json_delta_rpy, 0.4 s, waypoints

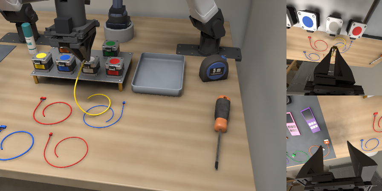R 397 -296 115, -3 3 -100, 4 100 2, 75. L 321 -2 112, 15 2 -99, 3 100 2, 13. Camera 874 232 463, -77 -13 -63, -16 99 -1

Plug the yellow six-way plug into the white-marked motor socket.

{"left": {"position": {"x": -5.8, "y": -8.2, "z": -26.7}, "rotation": {"roll": 0.1, "pitch": -0.3, "yaw": 0.1}, "grip": 0.15}}
